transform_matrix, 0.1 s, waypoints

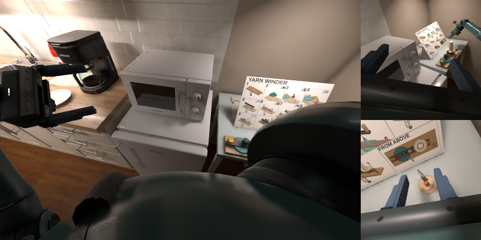R 97 -765 940, 40 -50 -77, -78 -63 0, 46. L 413 51 1260, -2 -100 -7, -92 4 -38, 110. Base. Head -28 49. Camera 99 -36 1420, 59 -31 -75, -46 -89 0
right matrix: 0.481 -0.779 0.403 0.097 -0.595 -0.627 -0.503 -0.765 0.644 0.002 -0.765 0.940; gripper: 0.046
left matrix: -0.380 -0.925 -0.019 0.413 -0.057 0.044 -0.997 0.051 0.923 -0.378 -0.070 1.260; gripper: 0.110
base: 0.000 0.000 0.000
head: -0.480 0.849

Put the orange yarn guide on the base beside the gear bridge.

right matrix: 0.409 -0.846 0.342 0.096 -0.646 -0.533 -0.546 -0.766 0.644 0.002 -0.765 0.885
left matrix: -0.380 -0.925 -0.019 0.413 -0.057 0.044 -0.997 0.051 0.923 -0.378 -0.070 1.259
head: -0.478 0.843
